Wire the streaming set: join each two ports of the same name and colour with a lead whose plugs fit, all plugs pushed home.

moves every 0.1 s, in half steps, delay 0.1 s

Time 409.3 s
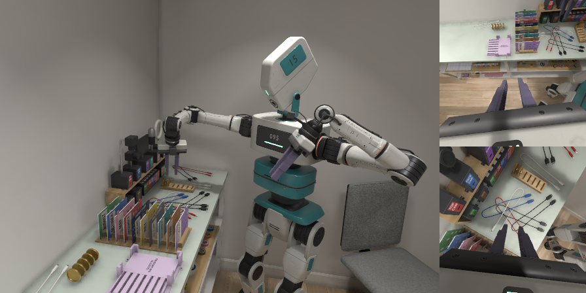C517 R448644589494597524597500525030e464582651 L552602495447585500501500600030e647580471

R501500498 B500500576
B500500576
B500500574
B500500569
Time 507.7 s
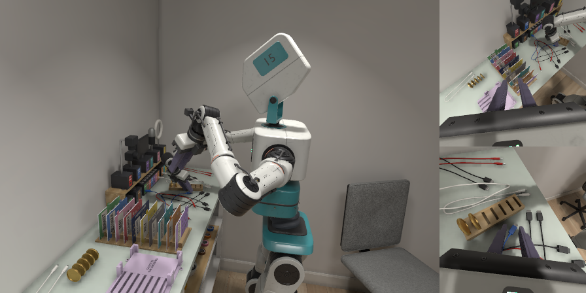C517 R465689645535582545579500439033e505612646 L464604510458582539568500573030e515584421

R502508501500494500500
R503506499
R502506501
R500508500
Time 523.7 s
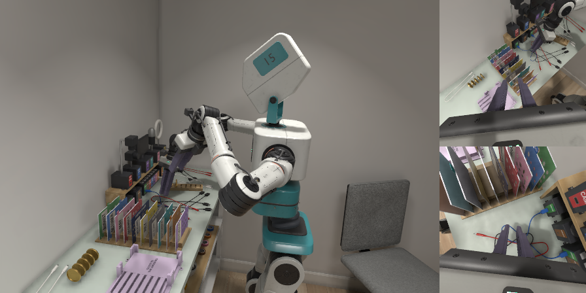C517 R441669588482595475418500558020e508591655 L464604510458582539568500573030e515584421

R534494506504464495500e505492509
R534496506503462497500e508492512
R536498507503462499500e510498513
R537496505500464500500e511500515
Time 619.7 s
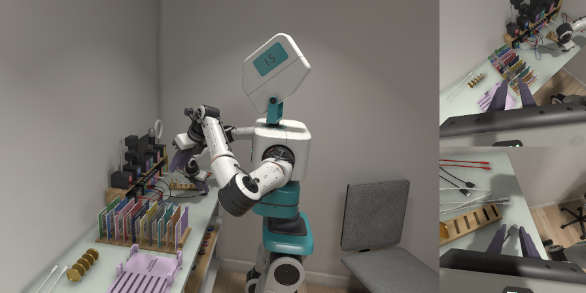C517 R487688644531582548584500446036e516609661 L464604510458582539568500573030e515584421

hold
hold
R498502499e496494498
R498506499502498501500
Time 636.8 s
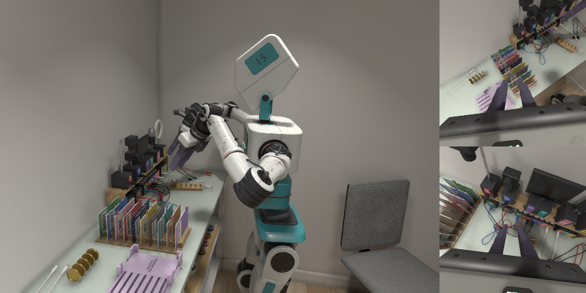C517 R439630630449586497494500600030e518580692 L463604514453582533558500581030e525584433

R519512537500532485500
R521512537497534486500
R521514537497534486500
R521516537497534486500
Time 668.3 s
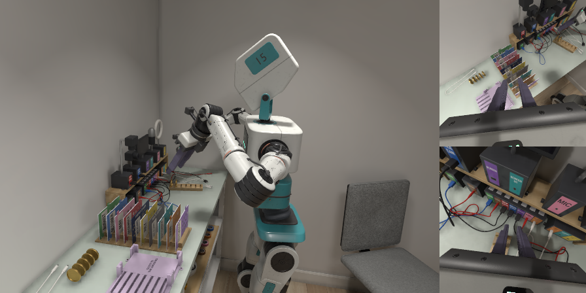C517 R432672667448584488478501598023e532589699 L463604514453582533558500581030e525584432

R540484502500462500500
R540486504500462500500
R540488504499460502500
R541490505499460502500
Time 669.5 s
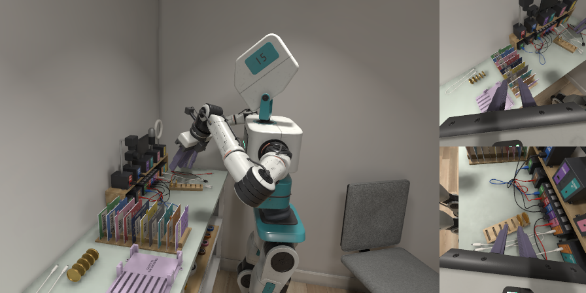C517 R460665671475583451411500546026e550591703 L463604514453582533558500581030e525584432

R545504513500462500500
R545506513500462500500
R545508513498464499500
R544510514498464499500
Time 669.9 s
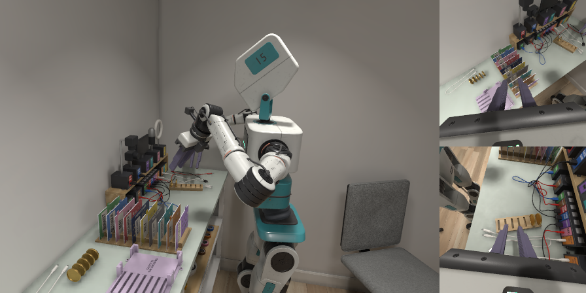C517 R470666674489583445402500519026e549591702 L463604514453582533558500581030e525584432

R542514514500462500500
R542518514500462500500
R539520515500462500500
R538522514500462500500
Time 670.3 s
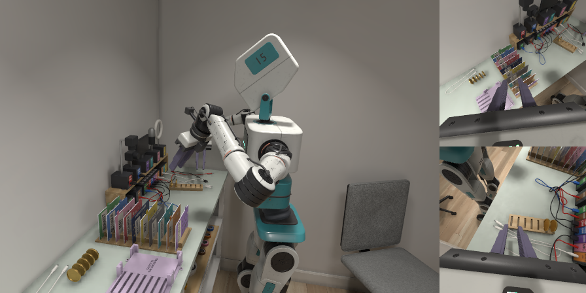C517 R480670678507582444401500487026e545591702 L463604514453582533558500581030e525584432

R536526513500464500500
R533530514500464500500e469498496 Le502500501
R529534513498462499500
R523542512500466500500
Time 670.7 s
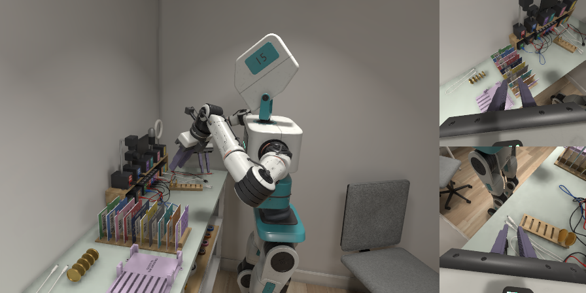C517 R487676680521582447407500463026e541592701 L463604514453582533558500581030e525584432

R524554510501472498500
R515550506500480500500
R507538503500490500500
R504520502
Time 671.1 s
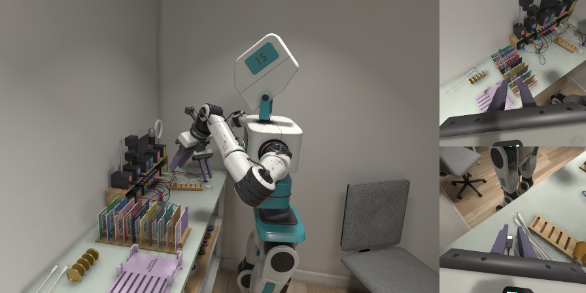C517 R491686682531581451416500446026e534594700 L463604514453582533558500581030e525584432

hold
hold
R499500502
hold
hold
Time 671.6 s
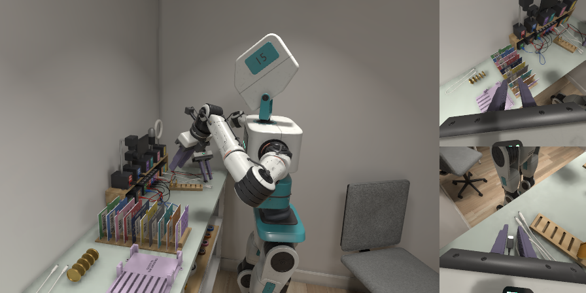C517 R491688682532582451416500446026e533594699 L463604514453582533558500581030e525584432

R500504500500498500500
R500506500
R501508503502498501500
R501508503501496503500
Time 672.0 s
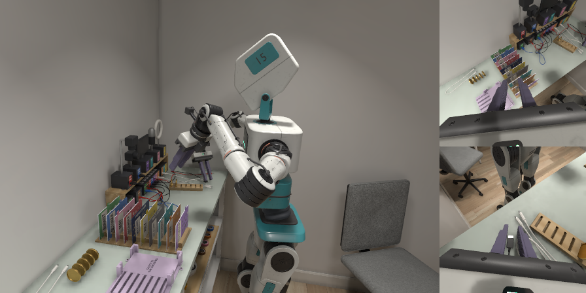C517 R491689682532582452417500445026e532595699 L463604514453582533558500581030e525584432

R501508503
R501508503500498500500
R502508501
R500508500
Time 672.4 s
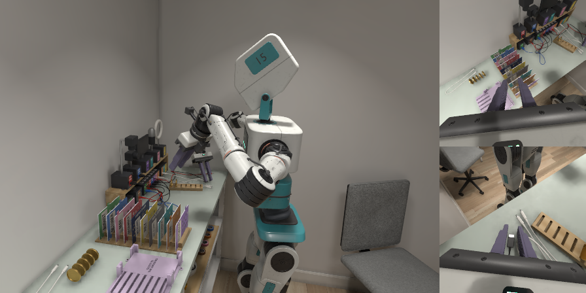C517 R491690683532582453418500443026e532595699 L463604514453582533558500581030e525584432

R500506500
R500506500
R500506500
R498508499
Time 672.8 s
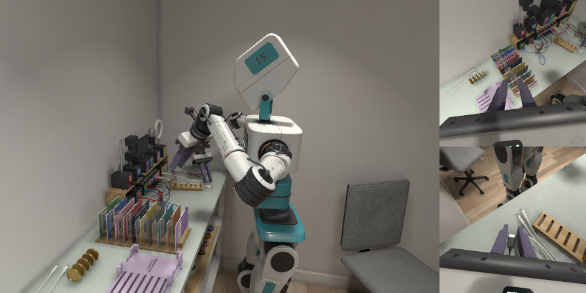C517 R492692683532582453418500443026e531596699 L463604514453582533558500581030e525584432

R498508499
R500506500
R500508500
R500510500
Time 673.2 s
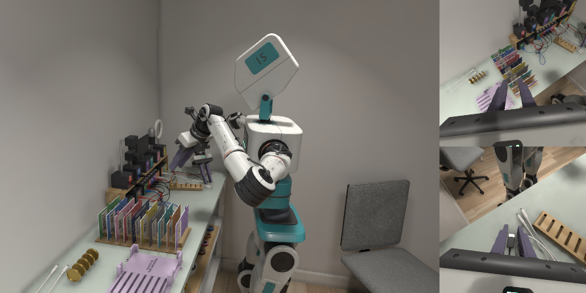C517 R491693683532582453418500443026e530596698 L463604514453582533558500581030e525583432

R500500500
hold
hold
hold
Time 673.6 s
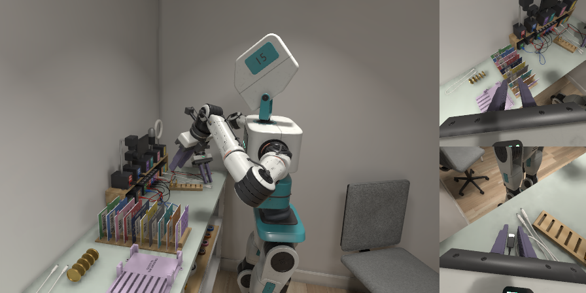C517 R491693683533582453418500443026e530596698 L463604514453582533558500581030e525584432

hold
hold
R498500506
R493500510
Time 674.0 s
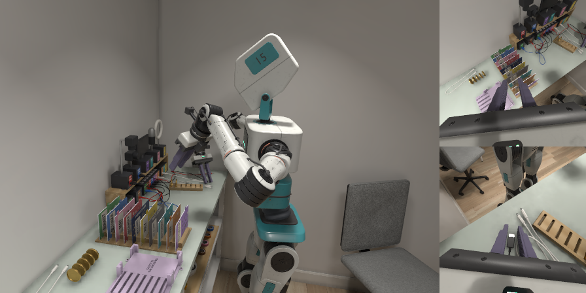C517 R491693683532582453418500443026e530596698 L463604514453582533558500581030e525584432

R490500513
R488500517
R485500520
R485500520
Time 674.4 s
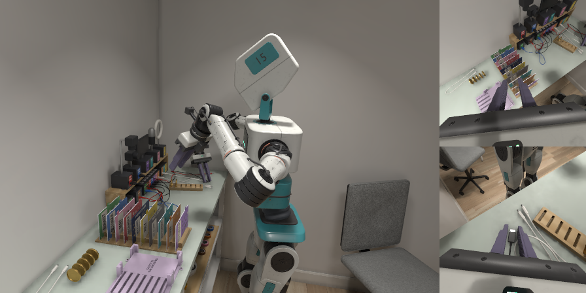C517 R489693686532582453418500443026e528597697 L463604514453582533558500581030e525584432

R488500519
R489500515
R493500510
hold
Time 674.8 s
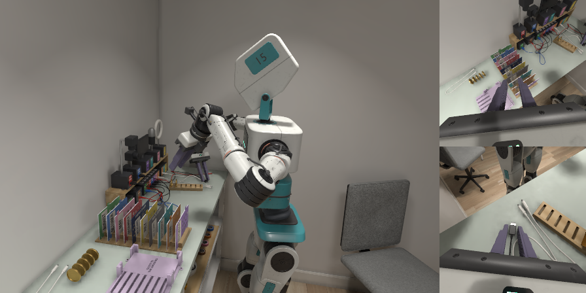C517 R486693690532582453418500443026e524599695 L463604514453582533558500581030e525584432

hold
hold
R500502500500500500474
hold
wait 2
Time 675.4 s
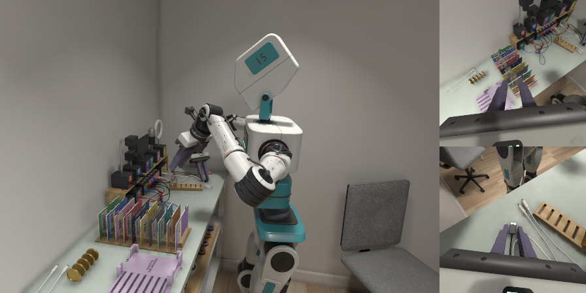C517 R487693690533582453418500443019e524599695 L463604514453582533558500581030e525584432

hold
hold
R500496500
R501486498
R507468494500504500500
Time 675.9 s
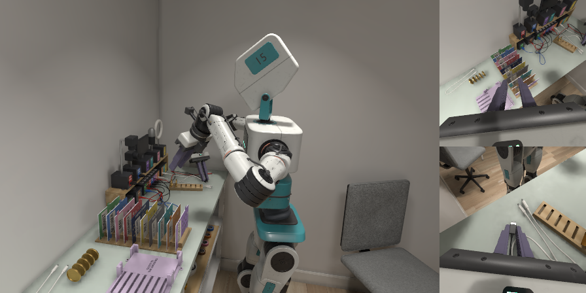C517 R487692690533582453418500443018e524599695 L463604514453582533558500581030e525584432

R514448487500508500500
R524442480500516500500
R532450470500526500500
R537460464498534499500
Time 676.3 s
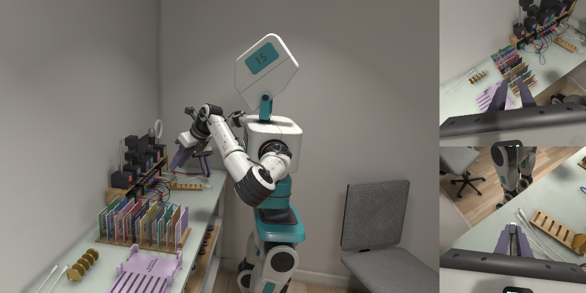C517 R490681687527583451413500451018e534594700 L463604514453582533558500581030e525584432

R539468460498536499500
R539476456498536499500
R535478454498538499500
R531478452498538499500e592504489
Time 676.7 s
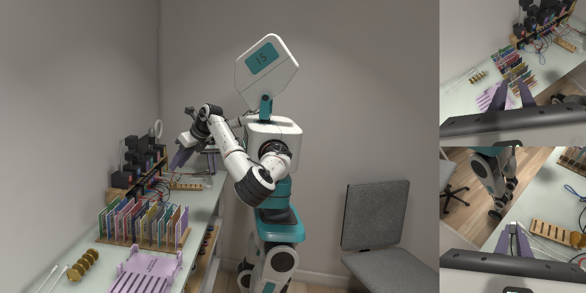C517 R499675678513583445403500477018e556591703 L463604514453582533558500581030e525584432

R527476448497536501500
R517474446497536501500
R505470448498536499500
R489468450498536499500
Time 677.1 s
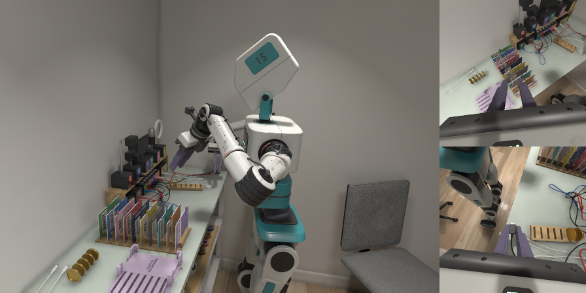C517 R503669666496582443400499505018e576592700 L463604514453582533558500581030e525583432

R474466454498538499500
R465466459498538499500
R457468464498536499500
R451468468498536499500e497504501
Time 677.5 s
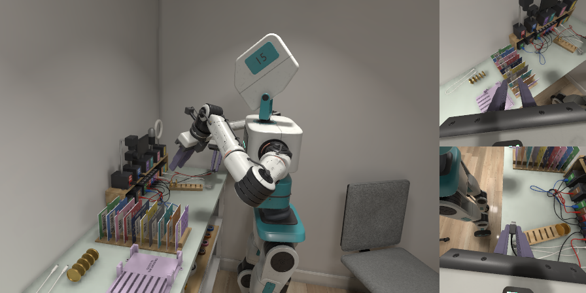C517 R497662657481582447406499533018e584591697 L463604514453582533558500581030e525583432

R447470471500538500500
R445470472499538502500
R444472474499538502500
R443474476500538500500
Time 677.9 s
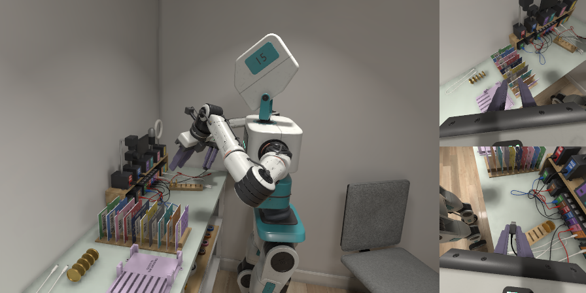C517 R486655650466582454419499558018e582591698 L463604514453582533558500581030e525584432

R442476477498538499500
R440478478498538499500
R439480480500538500500
R438482482500538500500
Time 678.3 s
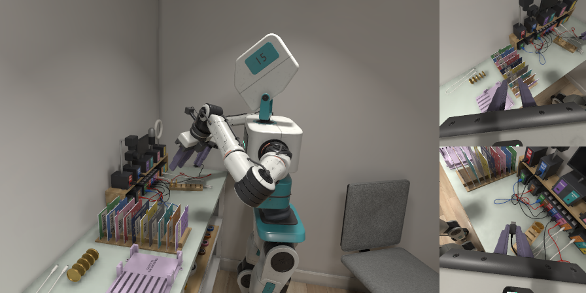C517 R471650644454582467441499581018e569590702 L463604514453582533558500581030e525584432

R440486483499538502500
R437490484499538502500
R436494488500538500500
R435500489498538499500
